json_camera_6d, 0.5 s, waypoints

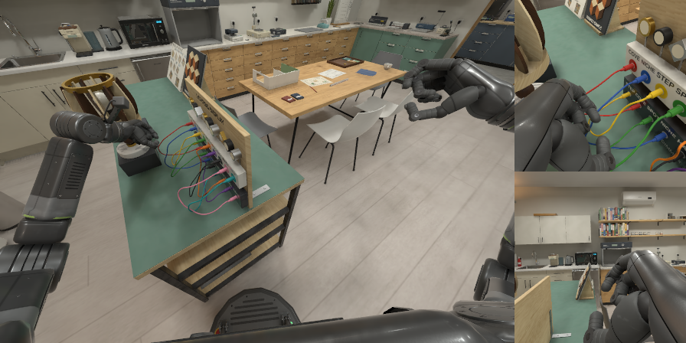R 289 -148 345, -82 10 56, -7 -99 8, 16, tips 17 25 107, 17 68 108, 7 43 74, -10 40 66, -21 39 60. L -350 -106 610, 47 39 79, 42 69 -59, 9, tips 17 -30 107, 18 -64 108, 6 -43 74, -10 -40 66, -22 -39 60. Base. Head -6 47. Camera 604, 0 -68 -73
{"right": {"position": [0.289, -0.148, 0.345], "rotation": [-0.566, -0.022, -0.824, -0.073, -0.994, 0.076], "gripper": 0.016, "thumb": [0.017, 0.025, 0.107], "index": [0.017, 0.068, 0.108], "middle": [0.007, 0.043, 0.074], "ring": [-0.010, 0.040, 0.066], "little": [-0.021, 0.039, 0.060]}, "left": {"position": [-0.350, -0.106, 0.610], "rotation": [0.776, -0.610, -0.160, 0.418, 0.688, -0.593], "gripper": 0.009, "thumb": [0.017, -0.030, 0.107], "index": [0.018, -0.064, 0.108], "middle": [0.006, -0.043, 0.074], "ring": [-0.010, -0.040, 0.066], "little": [-0.022, -0.039, 0.060]}, "base": [0.000, 0.000, 0.000], "head": [-0.098, 0.820]}

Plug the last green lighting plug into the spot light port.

{"done": true}
